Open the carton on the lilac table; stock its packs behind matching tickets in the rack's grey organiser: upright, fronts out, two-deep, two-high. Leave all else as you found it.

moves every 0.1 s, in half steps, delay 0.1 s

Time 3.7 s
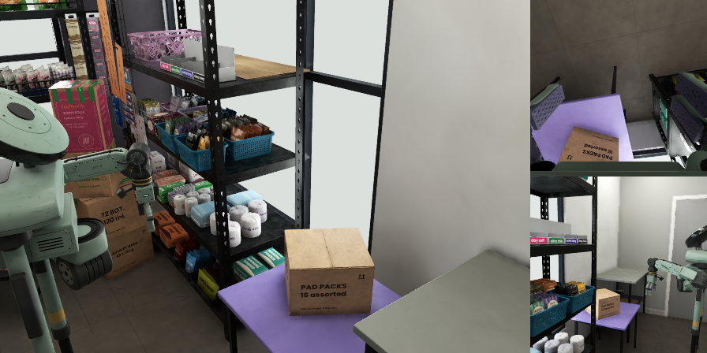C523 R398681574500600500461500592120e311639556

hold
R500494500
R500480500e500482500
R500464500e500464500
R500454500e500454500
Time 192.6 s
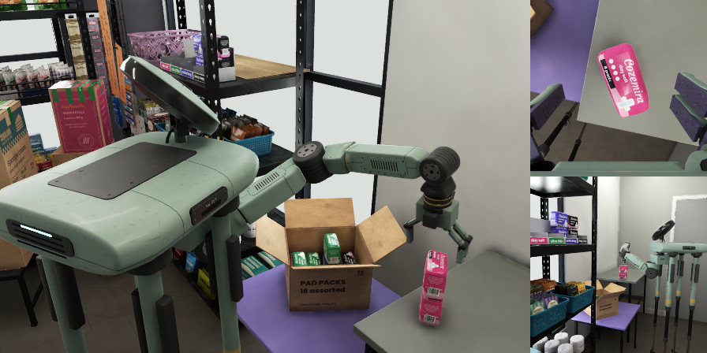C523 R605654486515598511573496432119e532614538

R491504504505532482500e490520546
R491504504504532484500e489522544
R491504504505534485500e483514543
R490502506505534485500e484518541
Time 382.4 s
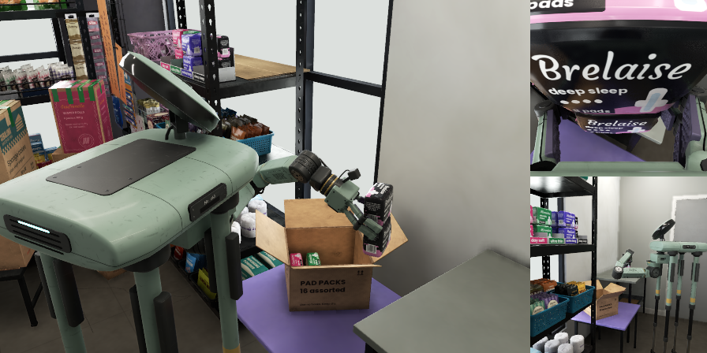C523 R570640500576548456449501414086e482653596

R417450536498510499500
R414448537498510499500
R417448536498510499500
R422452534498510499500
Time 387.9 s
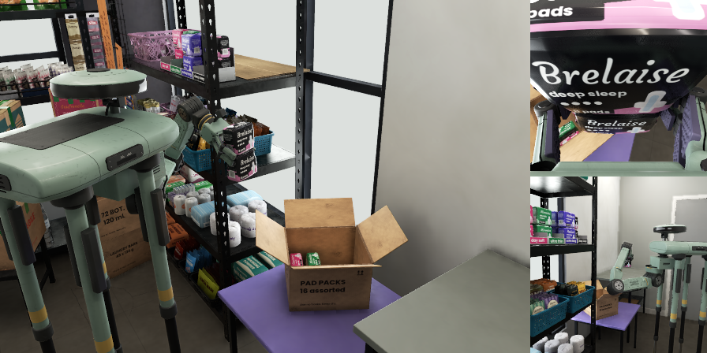C523 R478620577571546446439501421086e399658660

B509526501
B508523501
B507519501
B505514500
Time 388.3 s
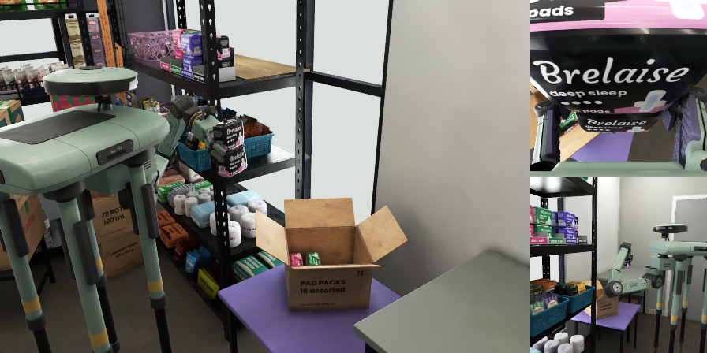C523 R470620586571546446439501421086e390658669

B503510500
B502506500
hold
hold
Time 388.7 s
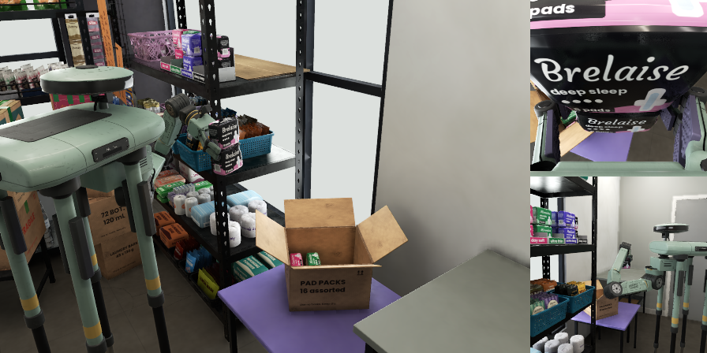C523 R466620589571546446439501421086e387658673

hold
hold
hold
hold
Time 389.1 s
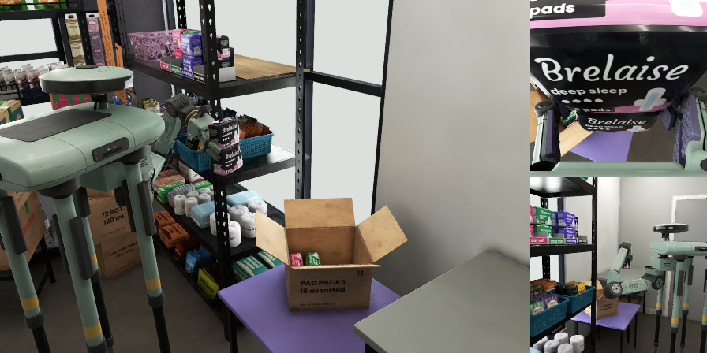C523 R466620589571546446439501421086e387658673

R487484521500492500500
R473466544500484500500
R460452560500476500500
R453444571500472500500
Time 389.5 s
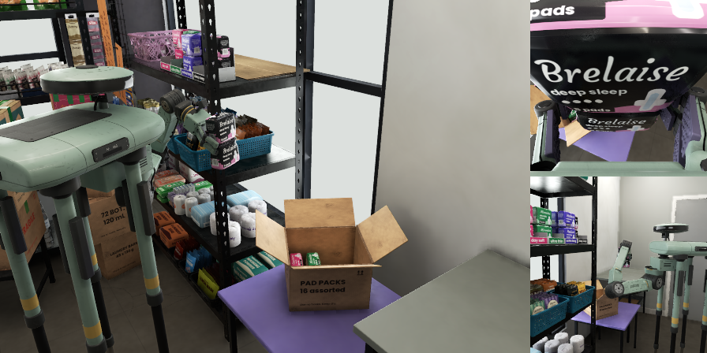C523 R461614597576546454448501415086e379654673

R451442576500470500500
R454442577500470500500
R451442581500468500500e437470485
R453444580500470500500
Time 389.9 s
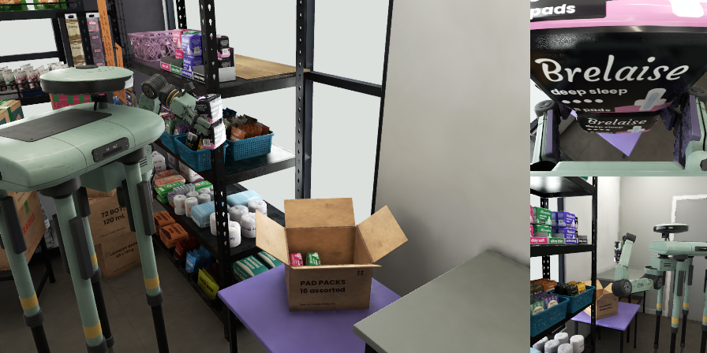C523 R451602614584546472468501405086e364648670

R452442582500468500500
R452442582500468500500
R454444582500470500500
R454444582500470500500
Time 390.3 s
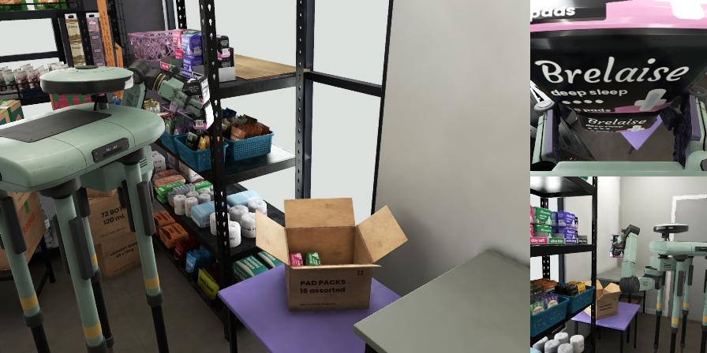C523 R441591629588546489487500401086e355642666

R454446584500468500500e462464477
R454446584500468500500
R456446583500470500500
R455446585500468500500
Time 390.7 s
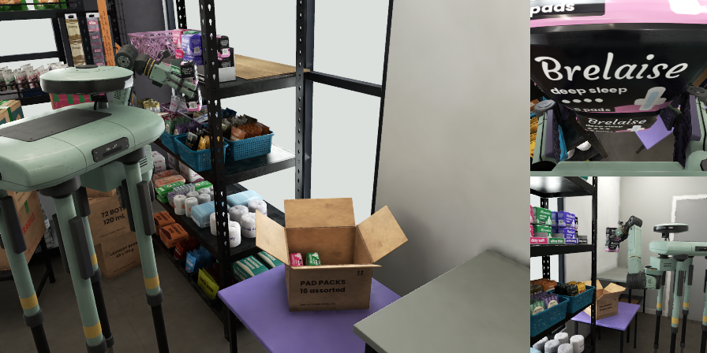C523 R430578649588546511513499401086e345633660

R455448585502468499500
R455448585502470499500
R455450585500470500500e488460477
R456450587500468500500
